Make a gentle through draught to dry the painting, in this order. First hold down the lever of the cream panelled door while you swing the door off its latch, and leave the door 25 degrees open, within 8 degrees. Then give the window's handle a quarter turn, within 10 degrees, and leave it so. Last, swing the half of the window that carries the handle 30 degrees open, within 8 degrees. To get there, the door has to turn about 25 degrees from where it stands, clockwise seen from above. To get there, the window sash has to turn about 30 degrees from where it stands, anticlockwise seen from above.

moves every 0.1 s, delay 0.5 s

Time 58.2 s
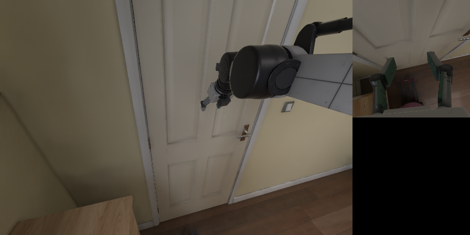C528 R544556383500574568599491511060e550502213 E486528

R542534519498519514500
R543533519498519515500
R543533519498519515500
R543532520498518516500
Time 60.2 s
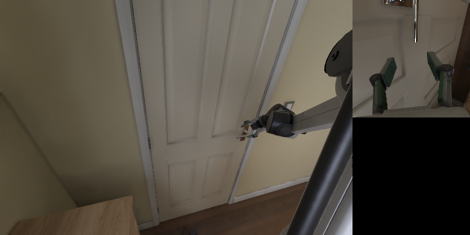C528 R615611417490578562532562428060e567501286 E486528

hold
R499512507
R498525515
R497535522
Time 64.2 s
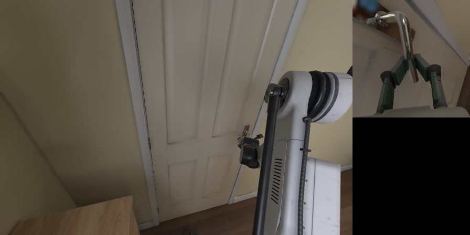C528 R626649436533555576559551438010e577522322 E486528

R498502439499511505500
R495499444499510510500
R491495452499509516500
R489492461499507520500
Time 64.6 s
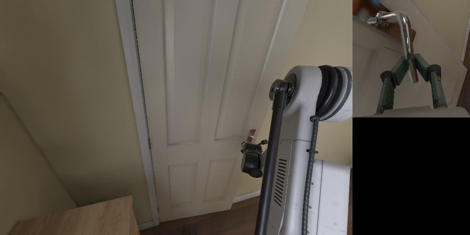C528 R627649421540555573554551433010e577519319 E486528

R489491468500506521500
R489489472501505521500
R489488473501505521500
R489487473502505522500
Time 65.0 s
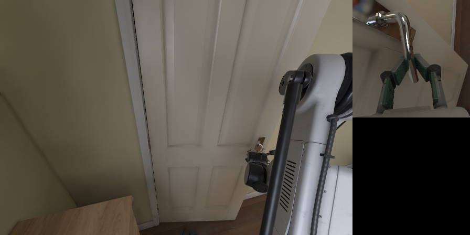C528 R627648400545558568542553426010e575514311 E486528

R489487472502505522500
R490487471502505521500
R490488470502506519500
R490489469502506517500
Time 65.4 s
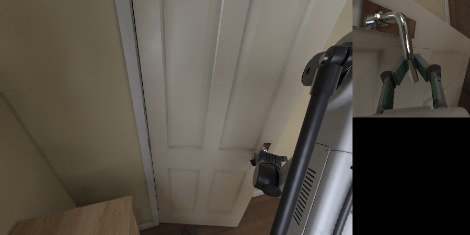C528 R623645389534568565522561424010e572506298 E486528

R490492469502506512500
R491495472501505507500
R493498481501504503500
hold
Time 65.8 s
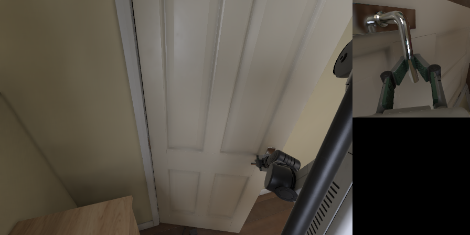C528 R620640379519574565500566425010e569501285 E486528

R498500498
hold
hold
R498500501500500500540
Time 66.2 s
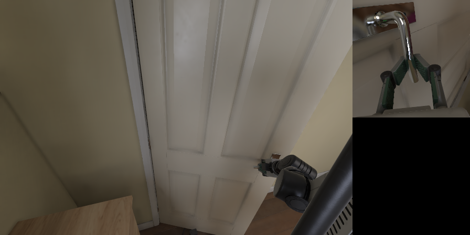C528 R617637369513574565486567427010e565498275 E486528

R498500501500500500540
R498500501500500500540
R500501500500500500537
hold
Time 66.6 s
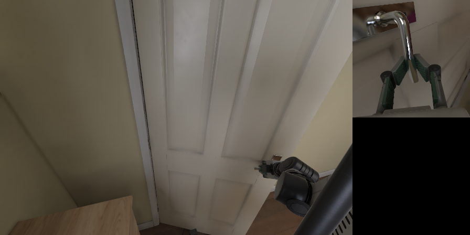C528 R616637367514574566485567427010e564497274 E486528

hold
R500498498500500500503
R499491492
R497483485
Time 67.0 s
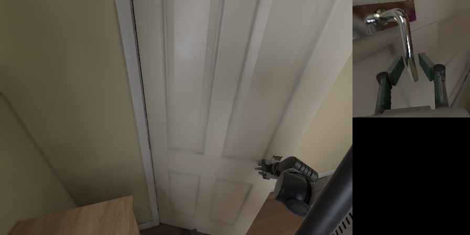C528 R616637367514574566485567427037e564497273 E486528

R496475477
R495470473
R494466470
R493466470
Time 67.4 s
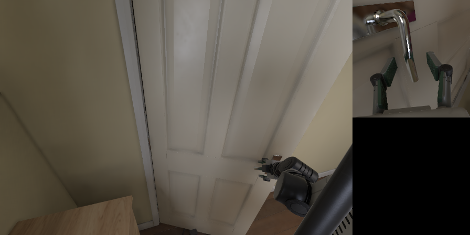C528 R616637367514574566485567427058e564497273 E486528

R495476479
R498488489
R500497498
hold
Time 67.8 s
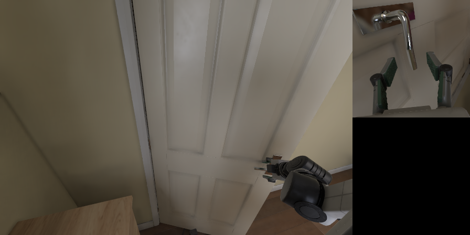C528 R615628359513575565485567427058e555495261 E486528

hold
hold
B498500503
B495500508
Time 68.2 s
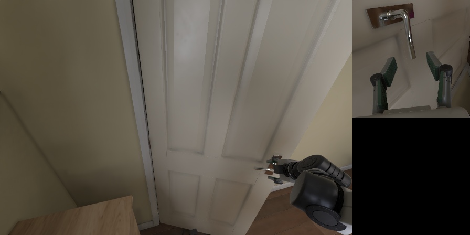C528 R613620352514574565485567427058e541495247 E486528

B490500514
B486500520
B481500526
B477501532
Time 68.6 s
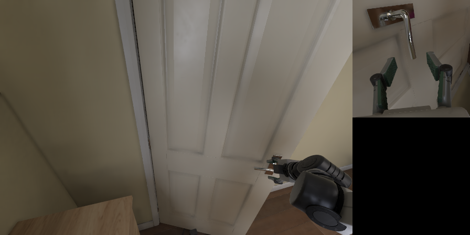C528 R613620352514574566485567427058e541495247 E486528

B473502538
B468503543
B464504548
B459506553
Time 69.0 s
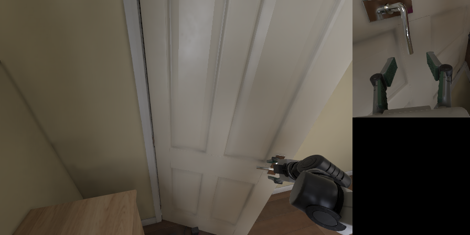C528 R613620352514574565485567427058e541495248 E486528

B455508557
B450511561
B447514565
B443518569
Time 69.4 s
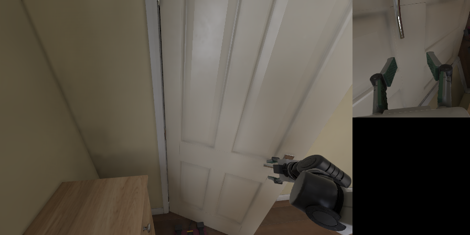C528 R613621352514574565485567427058e540495248 E486528

B441523572
B438527574
B437531576
B437536578
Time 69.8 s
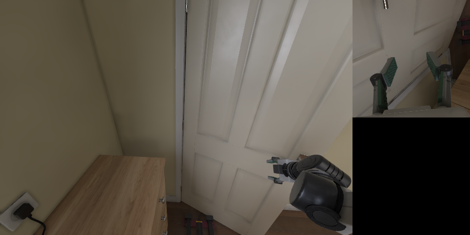C528 R613621352514574565485567427058e541495250 E486528

B437541580
B439545581
B441549581
B444552581
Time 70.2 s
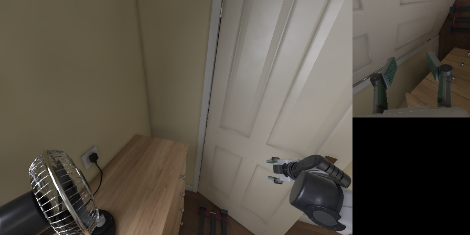C528 R613620352514574565485567427058e542495250 E486528

B447555580
B452557579
B457558578
B462558577
